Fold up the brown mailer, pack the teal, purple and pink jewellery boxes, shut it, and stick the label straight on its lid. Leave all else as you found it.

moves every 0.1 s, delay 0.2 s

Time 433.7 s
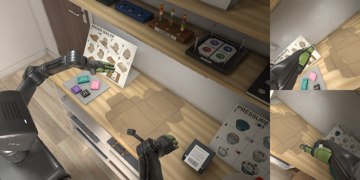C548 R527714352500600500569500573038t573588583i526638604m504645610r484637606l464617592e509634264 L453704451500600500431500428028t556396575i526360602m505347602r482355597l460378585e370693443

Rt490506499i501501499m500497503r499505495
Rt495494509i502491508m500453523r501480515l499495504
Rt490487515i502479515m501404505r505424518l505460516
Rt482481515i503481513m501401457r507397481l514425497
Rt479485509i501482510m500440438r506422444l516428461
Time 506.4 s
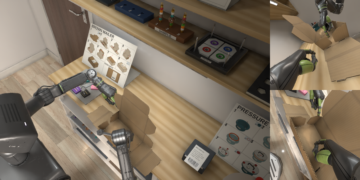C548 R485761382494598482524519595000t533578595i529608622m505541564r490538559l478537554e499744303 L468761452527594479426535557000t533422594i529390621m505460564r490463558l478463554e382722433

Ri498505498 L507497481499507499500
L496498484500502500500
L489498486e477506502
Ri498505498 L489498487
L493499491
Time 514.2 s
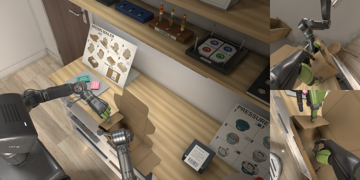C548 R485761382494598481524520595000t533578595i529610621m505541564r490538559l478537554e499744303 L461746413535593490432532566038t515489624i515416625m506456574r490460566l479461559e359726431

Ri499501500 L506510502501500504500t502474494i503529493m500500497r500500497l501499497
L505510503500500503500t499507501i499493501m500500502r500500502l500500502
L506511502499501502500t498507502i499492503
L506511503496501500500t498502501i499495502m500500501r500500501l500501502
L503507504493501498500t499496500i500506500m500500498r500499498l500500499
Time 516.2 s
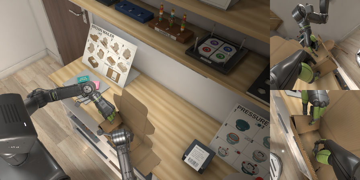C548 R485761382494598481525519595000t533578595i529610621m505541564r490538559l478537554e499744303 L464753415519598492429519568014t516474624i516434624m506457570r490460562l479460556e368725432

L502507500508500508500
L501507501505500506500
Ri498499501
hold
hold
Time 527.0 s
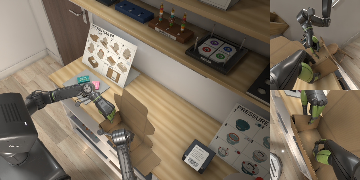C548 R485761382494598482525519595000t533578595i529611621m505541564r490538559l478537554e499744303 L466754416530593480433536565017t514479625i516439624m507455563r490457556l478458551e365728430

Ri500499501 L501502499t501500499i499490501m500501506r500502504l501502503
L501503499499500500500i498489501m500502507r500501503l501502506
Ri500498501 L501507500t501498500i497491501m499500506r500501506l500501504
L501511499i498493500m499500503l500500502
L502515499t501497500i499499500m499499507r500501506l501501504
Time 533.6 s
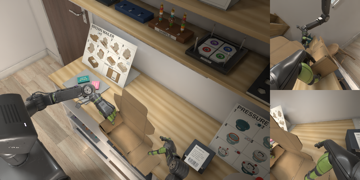C548 R530748374434563541562515577096t515488623i523602626m506606626r490540566l478539559e508735275 L467756416532593480435537566024t515482624i516432625m507454562r490458560l479460555e366730429

R499503504501500501500
R499502504501500501500t500506501i501500500m500499500 Lm500502504
R499502504501500501500t500515502i500496501m500495500r500500499l501500499 Lr500500499
R499502505t500504500i500496500r500500501l501500500 Ll501499499
R499503505501501501500t500501499r500500501
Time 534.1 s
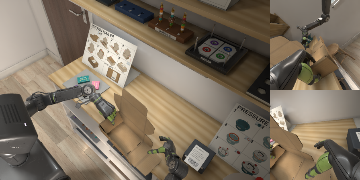C548 R529748376433562542562515577092t515495625i524602626m506602626r490540566l478539559e507736276 L467756416532593480434537566024t515482624i516432625m507454562r490458559l478460554e366730429

R499503504t500498499i500498499m500496500 Lm500501504
R499503504501500501500t500502500i500497500m500495500 Lr500499499
R499502504t500504500i500496500 Lm500501503
R498502504501500501500i500496500m500495500 Ll500500499
R498502504t500503500i500497500m500495500
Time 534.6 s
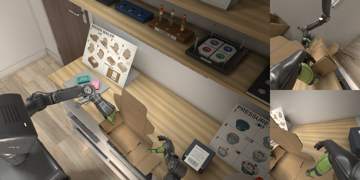C548 R528750377432560543562515577079t515500625i523595626m506594625r490540566l479539559e506738277 L467756416532593481434537566024t515482624i516432625m507454561r490458558l479459553e366729429

R499503504501500501500t500503500i500496500m500495500
R499503504t500503500i500496500m500495500
R499503504501500501500t500503500m500495500
R499502504t500503500i500496500m500495500
R499503504501500502500t500503500i500496500m500495500
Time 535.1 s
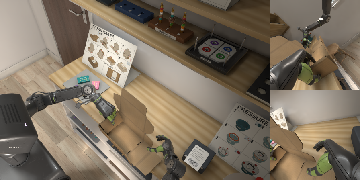C548 R526751379432558544562514577066t515506625i523588626m506586626r490540566l479539559e505739277 L467756416532593481434537566024t515482624i516432625m507454561r490457558l478459552e366729429

R498503505t500509500i500491500m500495500
R498503504501501501500t500503500i500496500m500495500
R499502504t500508500i500496500m500495500
R499503504500500501500t500503500i500495500m500496500
R498503505t500508500m500495500
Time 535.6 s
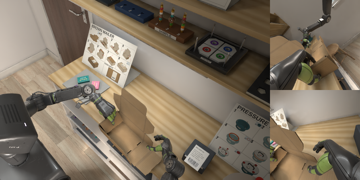C548 R525752381431556546562514577053t515512625i523581626m506579626r490540566l479539559e504740278 L467756416532593480434537566024t515482624i516432625m507454561r490457558l478459552e366729429

R497503506t500504500i500495500 Lm500502504
R496503506t500504500i500494500m501495500
R496504506t500505500i500494500
R496504506i500494500m500494500
R497504506t500505500i500495500
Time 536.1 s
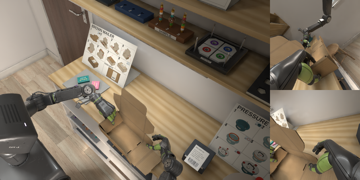C548 R523753383430555546562514577038t515519625i523573626m506572626r490540566l479539559e503741280 L467756416532593480434537566024t515482624i516432625m507454561r490457558l478459552e366729429

R497504505t500506499i500496499m500497499r500500499
Rt501515496i500492498m500493497r500500497l500500498
R500501502t499502500i501500500m501500500r499500500l499500500
Ri500502501m500501501r500500501l500500501
Rt499499502i500498501m500498502
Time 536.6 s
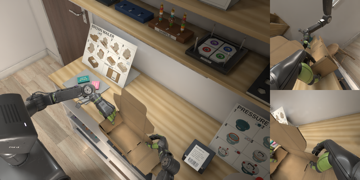C548 R522755385430555546562514577016t516532623i523563624m506564624r490540565l479539558e502742281 L467756416532593480434537566024t515482624i516432625m507454561r490457558l478459552e366729429

Rt500503500 Ll500500501
Rt500506500i500494500m500495500
Rt500506500i500494500m500494500
Ri500494500m500494500
Rt500505500i500494500m500494500
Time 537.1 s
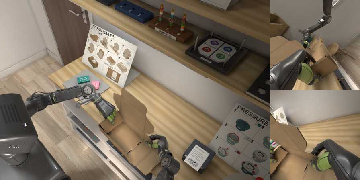C548 R522755385430555546562514577013t515533625i524561626m507561626r490540566l479539560e502742281 L467756416532593480434537566024t515482624i516432625m507454561r490457558l478459553e366729429

Rt500505500i500494500m500494500
Rt500505500i500494500m500494500
Rt500505498i499496498m500497498
Rt502517493i498491496m499493495r500500498l500500498
Rt503528486i496487493m499489492r500500497
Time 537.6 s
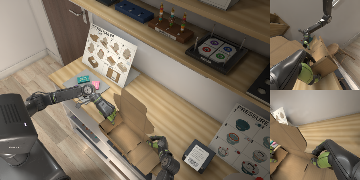C548 R522755385430555546562514577000t515538625i524553626m507552626r490540566l479539560e502742281 L467756416532593480434537566024t515482624i516432625m507454561r490457558l478459553e366729429

Rt504530485i496485493m498487493l501500497
Ri496484493m498487493r500500497
Rr500500497l501501497 Lt501491499
R501501500500500500500m503487493
Rt505529486r500500497l500500498 L499517499t501490499
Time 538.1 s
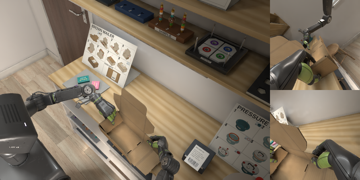C548 R521755385430555546562514577000t514540624i522553625m501552624r491540563l479539557e502742281 L467756416532593480434537566024t515482624i516432625m507454561r490457558l478459553e366729429

R501503501l500500498 L499514500m500502505r500501501
R501505501i498484492r499500497l500500498 L499510500499500502500m500502506r500501502l501501501
L500506500m500502506r500501502l501501502
Rt503529486r500501498l500501498 L500502501499500502500m500502507r500501502
L500498501
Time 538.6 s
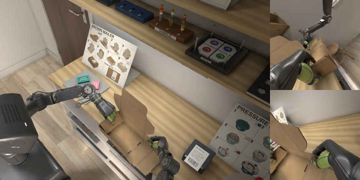C548 R522757385430555546562514577000t516540624i526552625m506552625r490540558l479540553e502742281 L466756416531593481434535566023t515481624i516432625m507454562r490458559l478460554e366729429

R498499500501500500500 L500496501499499501500t501490499i500503499r500500501l500500501
R495499498502504498500i492487494r499501499l500501499 L500497500t500491499i500504499
R493499496504508496500 L500498499500500500500
R491499495505510496500
R491499495504511496500i497484493r500502499
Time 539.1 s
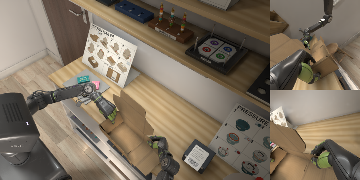C548 R522757385434556549565512575000t515540624i524552625m506552625r490541557l478541551e500744277 L467754417529594481433534565018t515478624i516434624m507456568r490459561l478460555e366728430

R491500495504511496500e480511487 Lm499500500r500500499l501500499
R490500496505510496500 Lm500500499r500499498l500499498
R489500497505510496500 Lt500493499i499500500m500500498
R490499497504509497500 Lt499493499i499498501m500500499r500500499
R493499498502505498500 Lt499494499i499497501m500500501r500501501l501501501
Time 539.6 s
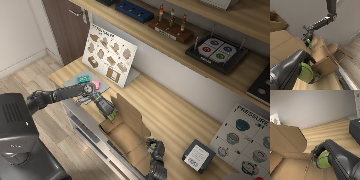C548 R519757382452556567581499559000t515540624i528551625m506552625r490543556l478542551e489749270 L466754416529594481433534566019t515480625i516435624m507456567r490458560l478459554e366728430

Rt503530485i492484492m499488493 Lt499495499m500500502
L501500499i500499500m500500503r500500502l501501502
Lt499495499i500499500m500501503r500500502l500500502
Rt507529486i499484493m504485492 Lm500500503r500500502l500500502
R498501500 Lt499493499i501503499
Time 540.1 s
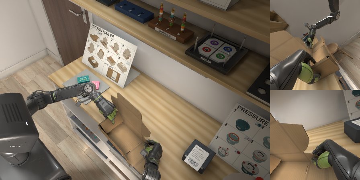C548 R518756382456556570583497555000t512540624i519553625m501552625r490543556l478542551e486751269 L466754417529594481433534566022t515480625i515431625m507456568r490459561l479460555e366728430

Lt499489498i501507498m500499500r500500499l500500499
Rt506529485i503485493m501487492 Lt499488498i501508498m500499498r500500497l500499498
Lt500487498m500500497
Rt504529486m500487493 Li501504500r500500497l501499498
Lr500499498l500499498
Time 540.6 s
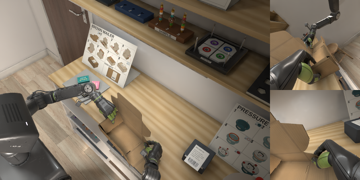C548 R518757382456556570583497555000t514541624i518553625m504552625r490543556l478542551e486751269 L466754417529594481433534566019t515479624i516435624m507456567r490459561l478460555e366728430

Lt499489498m500499499r500499498
Ri501484493m497488494 Lt499492499i499500500m500499498l500500498
Li499499500m500500499l500500499
L501499498502501501500t499487498i500503499
L501500498504501504500t500483496i501508498
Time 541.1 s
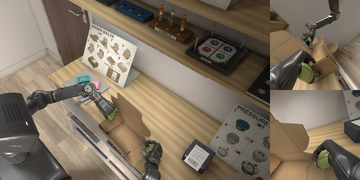C548 R518757382456556570584497555000t515541624i522553625m509553625r490543556l478542551e486751269 L466754417529594481433534566018t515479625i516436625m507455564r490458558l478459552e366728430

L501500498506501505500t500481495i501510497m500500501l501500501
L501500498506501505500t500479495i501511497m500500502r499500501
L500500498506501506500t500479495i501510497l501501501
L500500498506501506500t500478494i501509497r500500501
Rt502528486m496487493 L501500498506501505500t500477493i502509497
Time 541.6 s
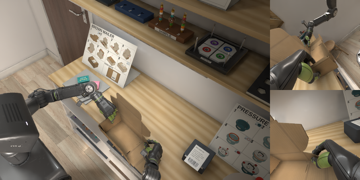C548 R518757382456556570584497555000t515541624i524553625m509553625r490543556l478542551e486751269 L465755417519598490431520569009t516473624i516443623m507456565r490458558l479459553e369725432

L501500498506501505500t500476492i502509497
L501500498506501506500t500476492i502510497
L501500498506501506500t500475491i501510496
Lt500474491i502513495m500500501r500500499
Lt500473490i502515494
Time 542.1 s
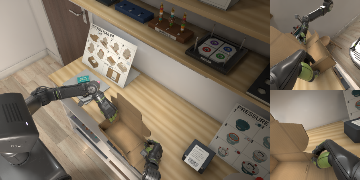C548 R518757382456556570584497555000t515541624i524553625m506553625r490543556l478542551e486751269 L465756418510600500431507572003t516469624i517446623m507456564r490458559l479460553e374722434

Lt501472489l500499499
Lt501471488i503515493
Lt501470487i503515493
L500500498500500500500t501469486i501516492r499499499
Lt500467485i494513493m499500500l500500499
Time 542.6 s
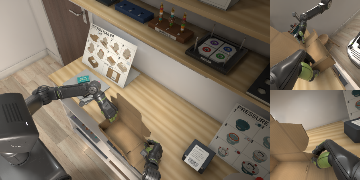C548 R518757382456556570584497555000t514541624i524552625m506553625r490543556l478542551e486751269 L465756418508600502431504572000t517468624i526450622m507456564r490458558l478459553e374722434

Lt501467485i497515492
Lt504466484i503516491r500500499
Lt505465483i503517491
L501501499499500498500t504470487i501513494m501500500r500499499
L501504499496500496500t504475490i500509496
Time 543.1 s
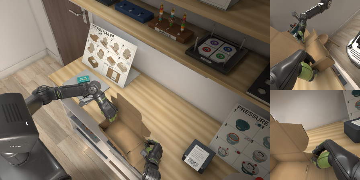C548 R518757382456556570584497555000t514541624i524553625m506553625r490543556l478542551e486751269 L465756418507600502431503572000t514467624i518449622m506455563r490458557l478459552e374722434

L500508500493500494500t503477492i501506498l500499499
L499511500492500492500t503479493i500503499m500501500
L499514501493500493500t502482494i501506497
L500514500495500497500t502482494i501505497
Lt502483495i501504498
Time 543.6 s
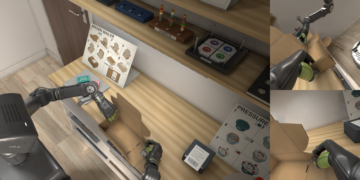C548 R518756382456556570584496555000t515541624i524553626m506553625r490543556l478542551e486751269 L465756418518598493432517571003t514469624i517449622m507453562r490457556l478458551e369725432

Lt502483495
L500514500t502483495i500503499
L500515500t502484495i500502499
L500517500t502484496
L500519500
hold
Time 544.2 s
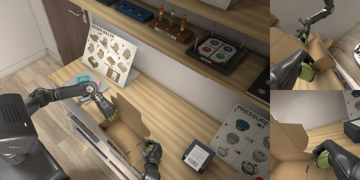C548 R518756381456556571584496555000t515541624i524553626m506553625r490543556l478542551e486751269 L465756418519598493432518571003t514470624i517449622m507453562r490457556l478458551e369725432

hold
hold
R498502503
hold
hold
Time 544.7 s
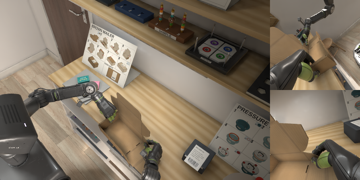C548 R518756381456556570584496555000t515541624i524553626m506553625r490543556l478542551e486751269 L465756418519598493432518571004t514471624i517449622m507453561r490457556l478458551e369725432

L499519500t503480494i501505498
L499520500t504469488i503514493m500502502r500501500l501501501
Rt503527487i495483492m499486492 L498521500t505464485i504519490
L498522500t505464484i504518490
Lr500499499
Rt500529486i491484492m496489494 Ll500499499
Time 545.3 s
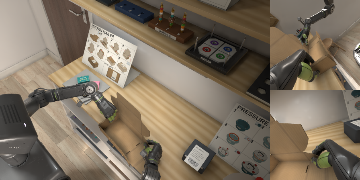C548 R518756381456556571584496555000t517540624i529551625m509552625r490543556l478542551e486751269 L465756418520598493432518571002t515470624i518451621m507454561r490458556l478459551e369725432

Lm500501501
hold
Rt504528487m499486493
hold
hold
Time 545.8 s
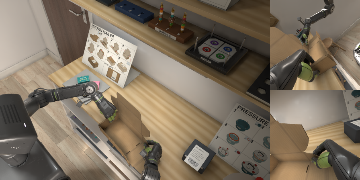C548 R517756381456556571584496555000t514541624i520553625m506553625r490543556l478542551e486751269 L465756418519598494432518571003t515470624i518451621m507453562r490457556l478458550e369725432

Rm496488493 L498524500
L498525500
hold
Rm500487492
hold
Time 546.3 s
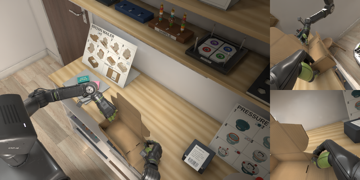C548 R517756381456556571583496555000t513541624i520553625m505552625r490543556l478542551e486751269 L465756418520598494432518571003t515470624i518451621m507453561r490457556l478458550e369725432

hold
L498525500
hold
Rt502515494i501491496m502492496 L498524500
R500502502t501500500i500499500m500499500 L498522500
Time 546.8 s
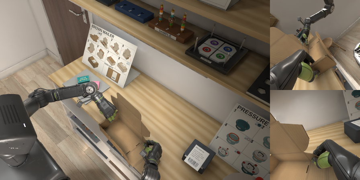C548 R517756381456555571583496555000t513540624i520553625m502552625r490543556l478542551e486751269 L465756418520598494432518571003t515470624i518451621m507453562r490457556l478458550e369725432

R501501502t500498500i499502500m499502500 L498520500
R501500502t500496500i499504500m499504500 L498518500
R502500501t500500499i499501500m500501500
R502499500500500500500t500498500i499503500m500502500
R504497498499499500500t501492500i500508500m500509500r500498504l500499503 L499517499
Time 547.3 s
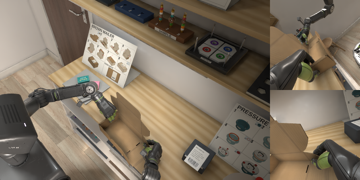C548 R517756382456556570583497555004t513537624i520556626m502556625r490543556l478542551e486751269 L465756418519598493432518571002t514469624i517451621m507453561r490457556l478458550e369725432

R508494495497497499500i502509500m502512500r500499503
R512490490495494498500t501491501i503509500m504512500r500498507l501497504
R516488485492492497500t501495500i503505500m503505500l501499504 L500517498
R515486484491490495500t501496500i502504500m502502500r500500504l500500503
R509487487491489494500t501497500m501500500r500500502l500500503
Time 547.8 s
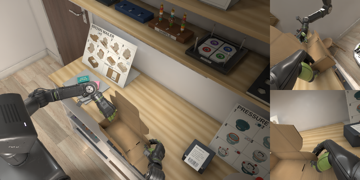C548 R522752377452562562579498562025t514527624i522566625m505569625r490541562l479539555e494745266 L465756418519598493432519571002t514469624i517451621m507453561r490457556l478458550e369725432

R501490490491489492500r500500502
R496491493491488491500i501501500
R493492494491488490500l501500502
R492493494491488490500r500499501
R492493494491488490500l500500501
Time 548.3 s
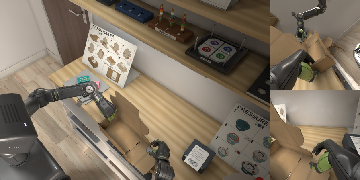C548 R521746370453580538562499579029t515525624i524569626m506569625r490541565l479539559e505735265 L465756418519598493432519571002t514469624i517451621m507453561r490457556l478458550e369725432

R492492494492488491500
R492492494492488491500
R492492494491488490500
R494494496493490492500
hold
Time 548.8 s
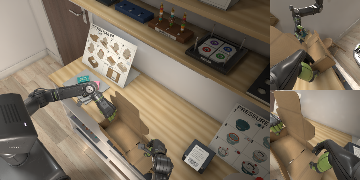C548 R517742366462591517545502589029t515525624i524569626m506569625r490540566l478539560e512728267 L465756418519598493432519571002t514469624i517451621m507453561r490457556l478458550e369725432

hold
hold
hold
Rt515506500i501510501m501505502r500500501
Rt540525492i502535497m501524504r499500517l500500504
Rt550545477i503561482m500558496r496527549l497508530
